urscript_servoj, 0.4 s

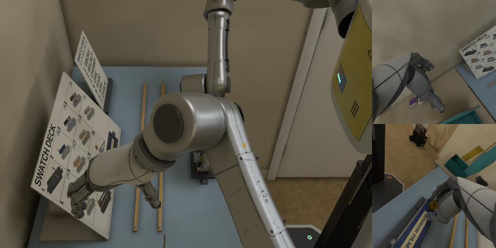R joints 58 55 -101 118 71 -25 -27, 429 -120 61, 1 0 -100, -19 98 0, 34, tips 15 26 134, 26 76 136, 7 76 135, -11 44 71. L joints 51 64 -25 125 60 -98 56, 618 299 479, 0 0 -100, -100 0 0, 104, tips 9 10 133, 25 -112 135, 6 -113 135, -11 -113 131. Torso joints 922. Base. Camera 527 689 1076, -3 -69 -73, -100 2 2
servoj([1.0198, 0.9529, -1.7609, 2.0677, 1.2408, -0.4383, -0.4777]) # right
rq_move(172) # right
set_thumb([0.015, 0.026, 0.134]) # right
set_index([0.026, 0.076, 0.136]) # right
set_middle([0.007, 0.076, 0.135]) # right
set_ring([-0.011, 0.044, 0.071]) # right
servoj([0.8846, 1.1116, -0.4310, 2.1899, 1.0520, -1.7158, 0.9828]) # left
rq_move(0) # left
set_thumb([0.009, 0.010, 0.133]) # left
set_index([0.025, -0.112, 0.135]) # left
set_middle([0.006, -0.113, 0.135]) # left
set_ring([-0.011, -0.113, 0.131]) # left
set_torso([0.922])
set_base([0.000, 0.000, 0.0000])

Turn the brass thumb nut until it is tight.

servoj([1.1652, 0.7829, -1.7215, 1.8603, 1.9100, -0.8684, -1.4932]) # right
rq_move(173) # right
set_thumb([0.014, 0.025, 0.134]) # right
set_index([0.026, 0.075, 0.135]) # right
set_middle([0.006, 0.076, 0.135]) # right
servoj([0.8820, 1.1125, -0.4291, 2.1917, 1.0529, -1.7145, 0.9834]) # left
set_base([0.000, 0.000, 0.0001])
